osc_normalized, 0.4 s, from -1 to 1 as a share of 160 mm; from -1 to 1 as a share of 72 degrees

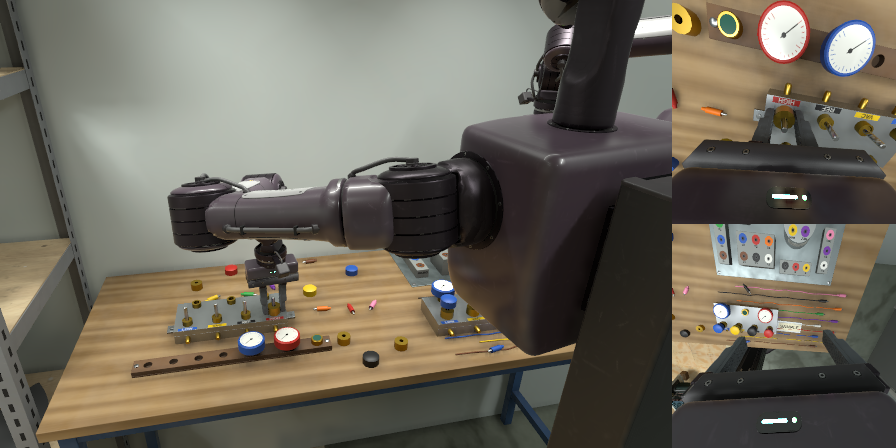R 405 -314 344, 0 0 -100, 0 -100 0, 110. L 495 310 54, 0 0 -100, 7 100 0, 29. Base. Camera -369 511 673, 84 -34 -42, -38 -93 1

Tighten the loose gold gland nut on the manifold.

[0.000, 0.000, 0.000, 0.000, 0.000, 0.000, -1.00, -0.002, 0.002, -0.003, -0.001, 0.000, -0.332, 0.59, 0.000, 0.000, 0.000]
